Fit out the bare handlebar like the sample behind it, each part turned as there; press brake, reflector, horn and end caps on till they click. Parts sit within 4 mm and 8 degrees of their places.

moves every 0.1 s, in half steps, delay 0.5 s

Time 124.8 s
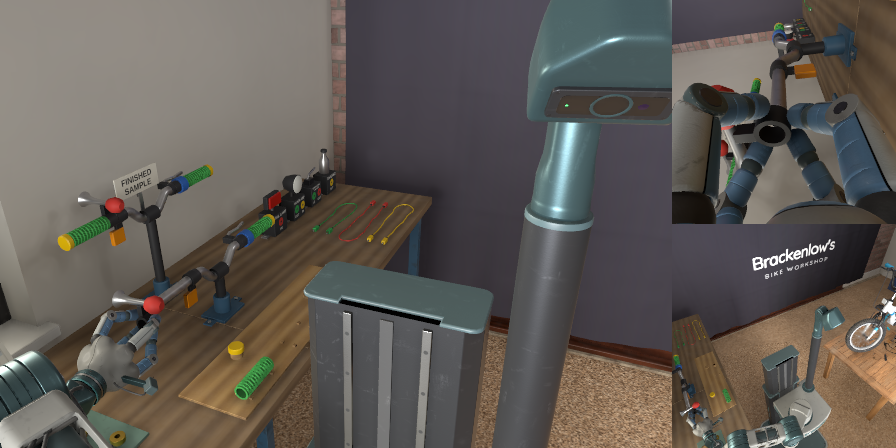C525 R400659471525500597423561520027t500470657i517500657m500516657r471500658e403616371

R505498508503502502500
R507498514507506504500
R508500517508506505500
R507502514507504504500
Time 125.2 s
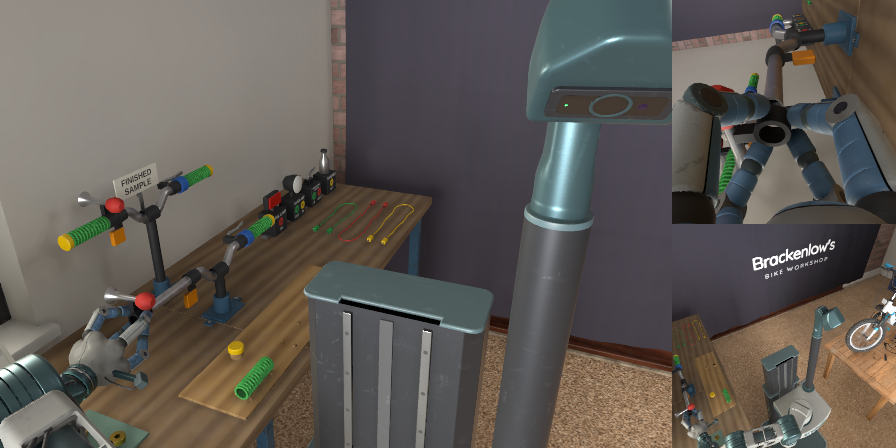C525 R397659473524500597423561519027t500470657i517500657m500516657r471500658e403617372

R507500512
R505500510502502501500
R503498507
R503500507
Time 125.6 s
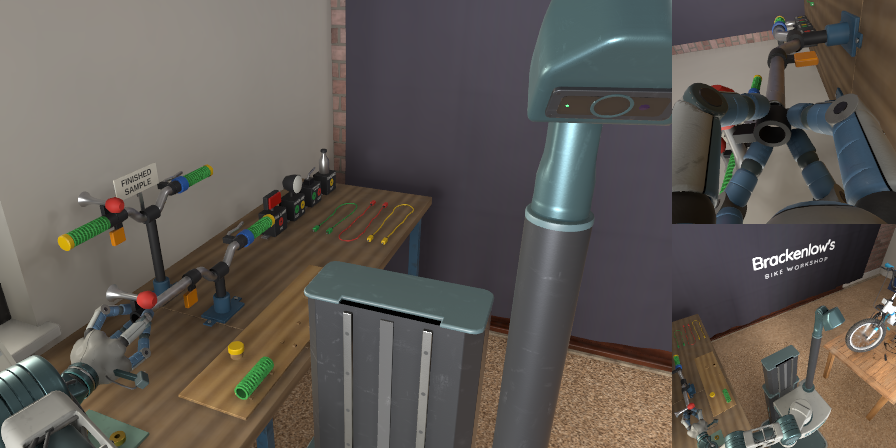C525 R398659475527497596423559523027t500470657i517500657m500516657r471500658e402620374

R503500507
hold
hold
hold
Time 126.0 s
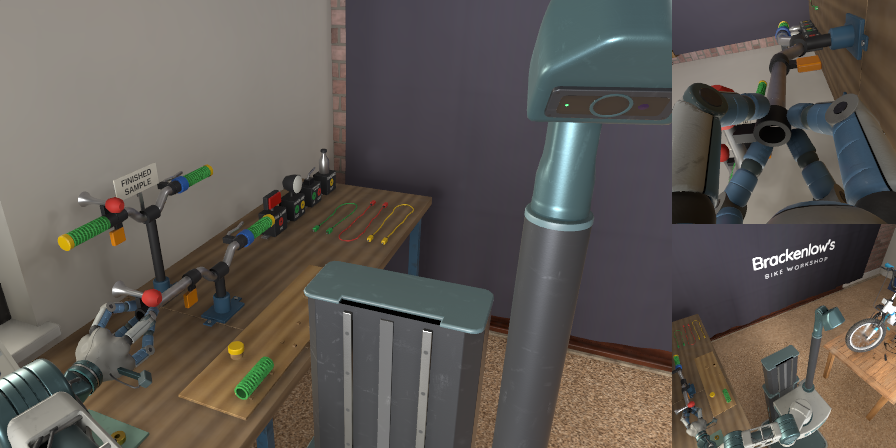C525 R400659478529495596422557526027t500469657i517500657m500516657r471500658e402622376

Rt500503499i497500499m500497499r505500498
R502500501i496500498m500496498r506500497
R502500504
R505500508r506500498
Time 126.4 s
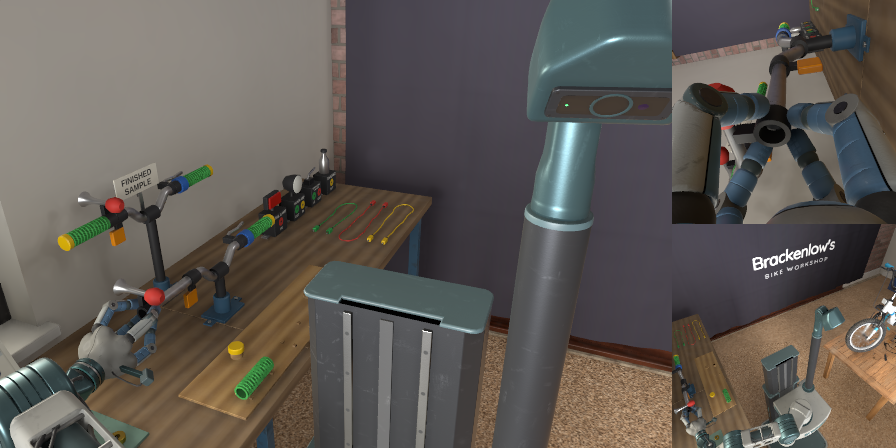C525 R400659479529495596422557526028t500469658i517500657m500516657r471500658e403622377

R505500508t500504499
R503498507
R502498504
hold
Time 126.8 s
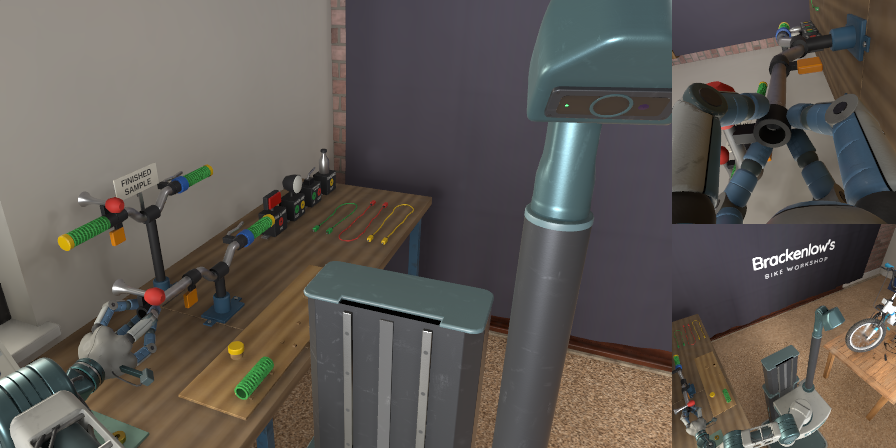C525 R400659479529495596422557526027t500469658i517500657m500515657r471500657e403622377

hold
R500500500
R501500503i497499499
R506500513t500504498i496499498r507500497
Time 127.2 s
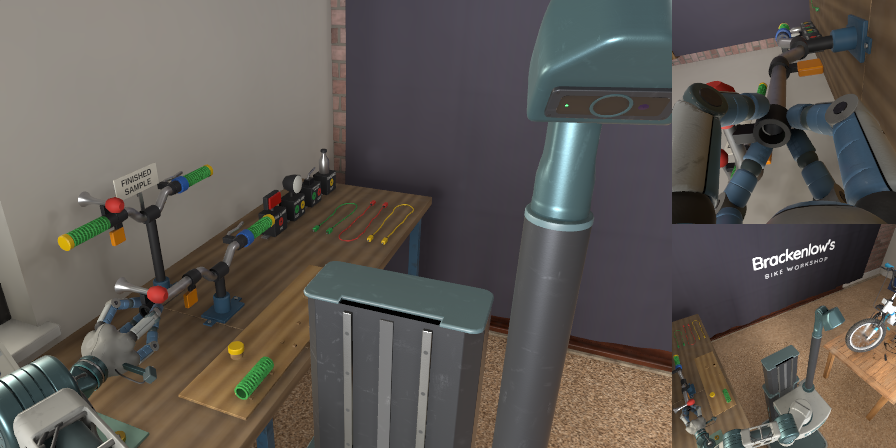C525 R401659481529495596422557526027t500469658i517500657m500515657r471500657e403622378

R512500525501502498500i496499498
R518500538501504498500i496499498
R520500546501504498500
R522498550501504498500
R521500548
R518500538500502500500
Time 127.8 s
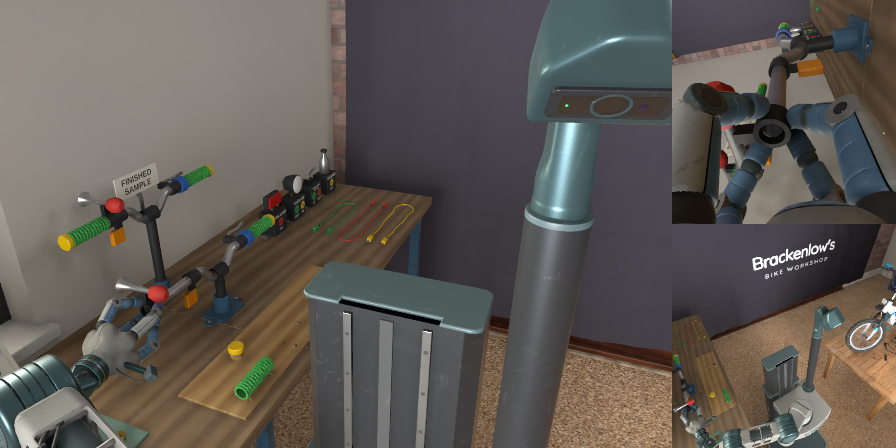C525 R402659483529495596422557527027t500469657i517500657m500515657r471500657e404623381

R513500528
R508500517
R505498510
Rt500505499i496499499m499497499r507499498
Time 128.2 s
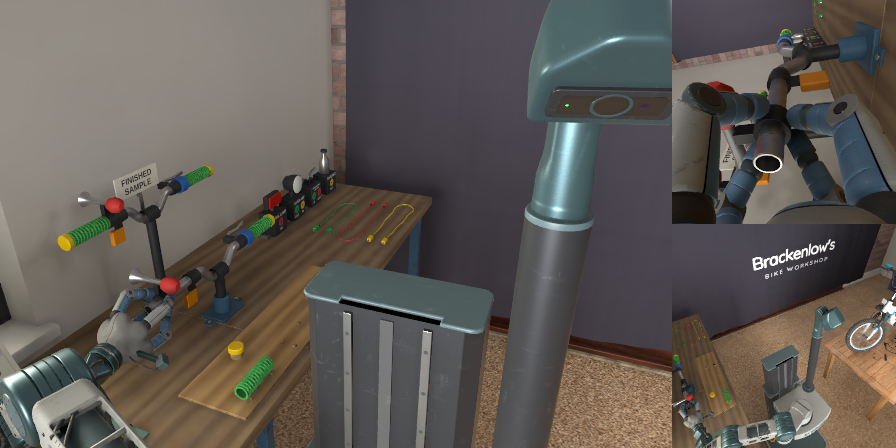C525 R406659492532494594424558530027t500469657i517500657m500515657r471500657e406626388

Ri497499499m499497499r507499498
R500500500i496499499m499497499r507499498
Ri496499498m499496498r507499497
hold
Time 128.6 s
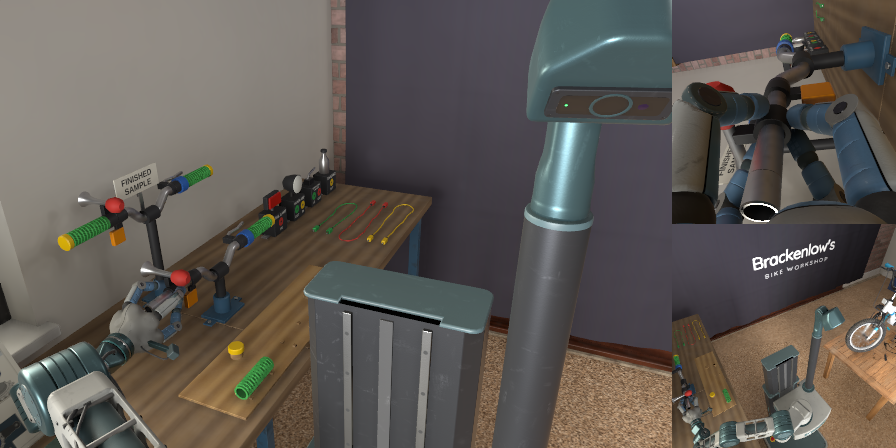C525 R409659498533494594424558530027t500469657i517500657m500515657r471500657e408627392

Ri496499498m499496498r507499497
Rt500502499i498499499m500498499r504500499
Rt500501500i500500501m500501500r500500501
Rt500498500i502500500m500503500r498500500
Rt500496500i504500500m500504500r496500500
